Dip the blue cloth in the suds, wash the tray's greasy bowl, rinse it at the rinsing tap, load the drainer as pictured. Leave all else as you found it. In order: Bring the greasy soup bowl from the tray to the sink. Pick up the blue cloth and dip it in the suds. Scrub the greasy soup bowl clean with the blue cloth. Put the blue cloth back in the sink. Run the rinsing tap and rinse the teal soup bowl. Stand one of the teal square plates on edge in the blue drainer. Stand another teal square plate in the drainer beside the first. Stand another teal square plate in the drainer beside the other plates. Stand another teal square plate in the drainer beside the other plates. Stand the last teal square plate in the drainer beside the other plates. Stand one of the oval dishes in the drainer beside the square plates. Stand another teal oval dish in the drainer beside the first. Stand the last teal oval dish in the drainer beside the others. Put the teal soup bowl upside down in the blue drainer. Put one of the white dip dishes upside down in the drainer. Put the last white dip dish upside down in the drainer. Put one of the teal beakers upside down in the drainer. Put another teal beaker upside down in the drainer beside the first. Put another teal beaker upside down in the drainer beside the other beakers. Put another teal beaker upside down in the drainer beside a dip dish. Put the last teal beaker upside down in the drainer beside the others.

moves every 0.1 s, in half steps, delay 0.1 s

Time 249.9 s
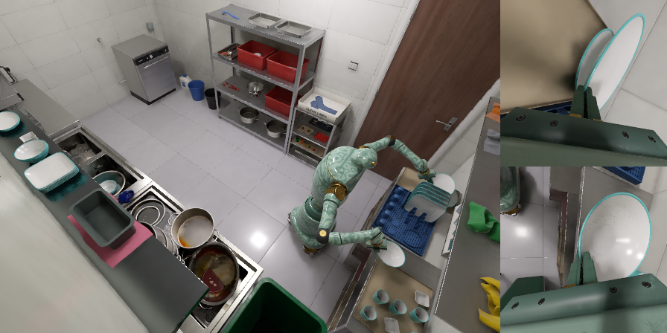C550 R707879394540591493587459473003e616849405 L873897540563570466561428467003e790844611

hold
hold
hold
L500480502505502497500
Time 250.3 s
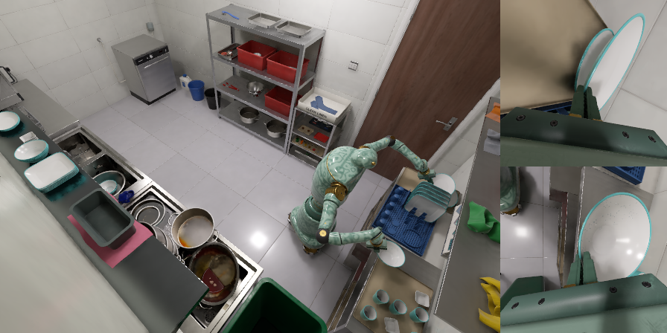C550 R707879394540591493587459473003e616849405 L873897539563570466561428467003e790845611

L499458504513506497500
L499428506521512496500e505474495
L498406510530516494500
L498390510536518493500
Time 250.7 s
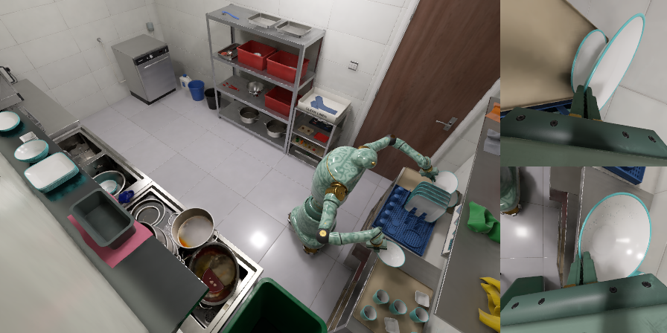C550 R707879394540591493587459473003e616850405 L873881541562574474556435448003e790840610

L500382510540518494500
L500380510540518494500
L500380510539518492500
L498382510539518492500e511454466
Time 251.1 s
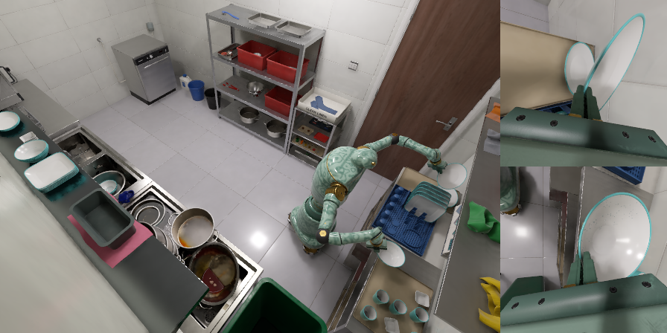C550 R707879394540591493587459473003e616849405 L873856543562577487545452425003e793833605

Re498498502 L494386507539518492500e509448459
L481400492538518494500
L465424474536518493500
L443444453536518493500
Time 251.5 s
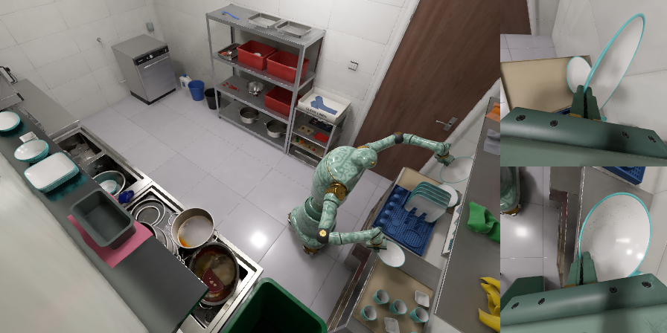C550 R707879394540591493587459473003e616849405 L869839541564577499533471410003e795823597

L424464437534516495500
L415474429534514495500
L414478424532516495500e500454445
L414478424532516495500e495448440
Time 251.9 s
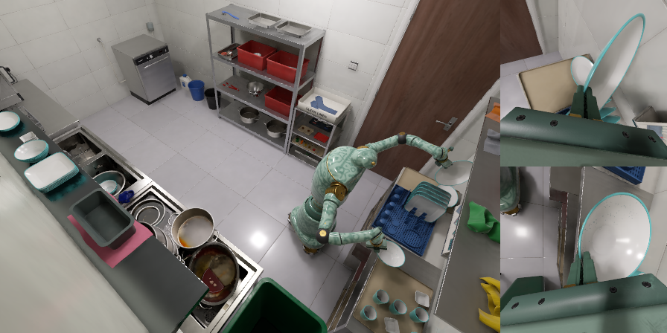C550 R707879394540591493587459473003e616849405 L853833527567574510522494403003e795815587

L414478426531516497500e490446434
L412476426531516497500e483442427
L412478426532516495500e474438421
L412478424532516495500
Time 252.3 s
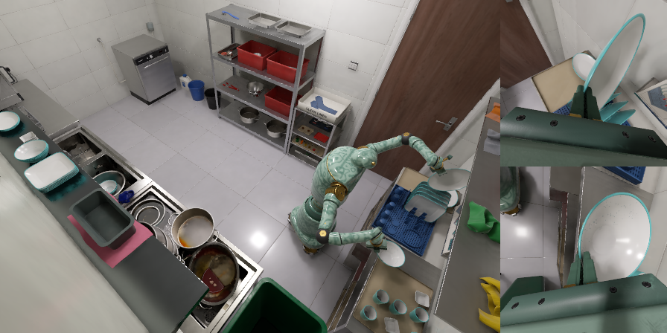C550 R707879394540591493587459473003e616850405 L834828511571568519510517402003e791803572

L414476424532514495500
L414476424532514495500
L414478426532516495500e435444410
L421486432529516496500e436456419
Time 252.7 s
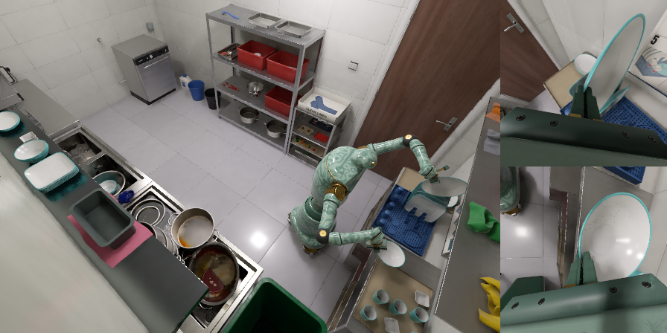C550 R707879394540591493587459473003e616850405 L816824495575560527500541409003e780790553

L429498440526514495500
L450530457519510496500
L475564474513508497500
L494594489509504498500
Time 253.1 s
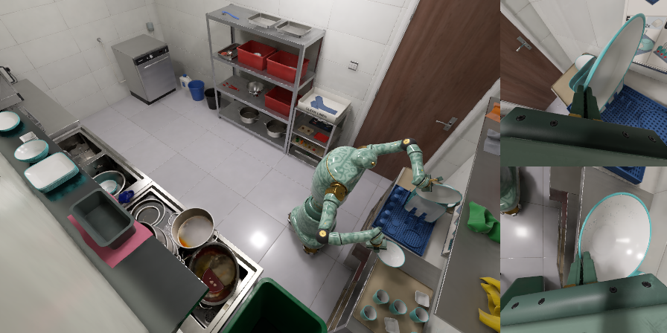C550 R707879394540591493587459473003e616849405 L805830485579554530494555416003e773789540

L502606498506502499500
L504608501504502499500
L504600501e531556478
L502578502502502500500e528550485
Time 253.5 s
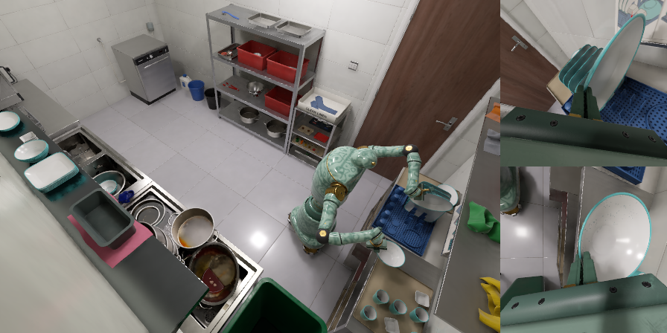C550 R707879394540591493587459473003e616849405 L806853485580552531494558419003e779799534

L502550502e516532491
L500524502e503510495
Le500502498
hold
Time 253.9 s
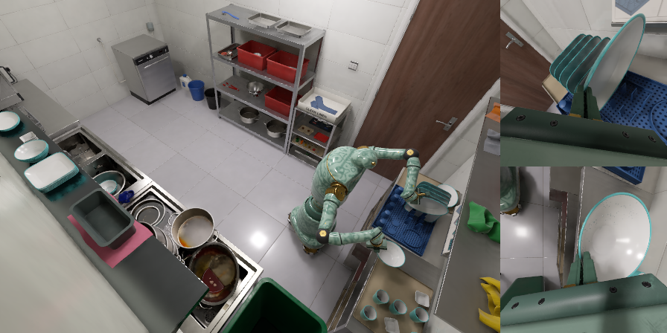C550 R707879394540591493587459473003e616849405 L806860485580552531493558419003e781803533

hold
hold
L506500499503500503500
L515508497509500508500
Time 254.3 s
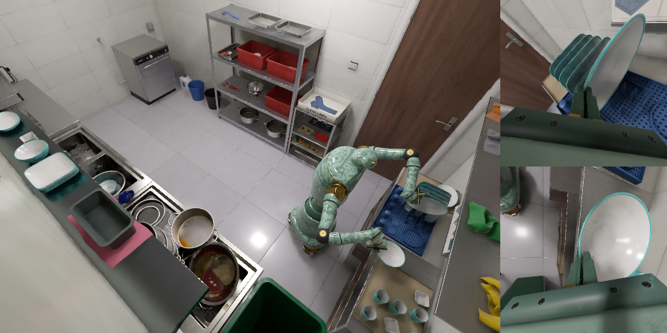C550 R707879394540591493587459473003e616849405 L807861485578553532492560420003e781804533

L526522493513500515500
L530534492516500522500
L529546490517500524500
L527554489519500527500
